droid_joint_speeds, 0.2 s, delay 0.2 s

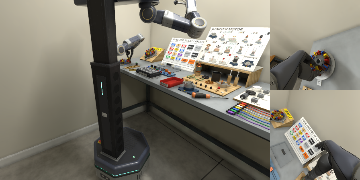R joints 73 77 -49 103 70 -98 17, 462 -373 1237, 0 0 -100, 100 0 0, 96, tips 15 -12 123, 21 106 124, 4 106 125, -13 107 122, -28 104 102. L joints -30 33 18 70 -51 -113 98, 488 194 942, -1 7 -100, 14 -99 -7, 3, tips 15 -34 125, 16 -58 126, 6 -45 63, -11 -43 56, -22 -41 51. Torso joints 700. Base. Camera -862 -655 1267, 79 46 -40, 50 -87 -1

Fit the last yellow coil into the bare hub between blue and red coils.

[0.00, 0.00, 0.00, 0.00, 0.00, 0.00, 0.00, 0.00, 0.000, 0.000, 0.000, 0.000, 0.000, 0.000, 0.000, 0.000, 0.000, 0.000, 0.000, 0.000, 0.000, 0.000, 0.000, -0.02, -0.03, -0.01, 0.01, 0.01, 0.03, 0.00, 1.00, 0.000, 0.000, 0.000, 0.000, 0.000, 0.000, 0.000, 0.000, 0.000, 0.000, 0.000, 0.000, 0.000, 0.000, 0.000, 0.000, 0.000, 0.000, 0.00]
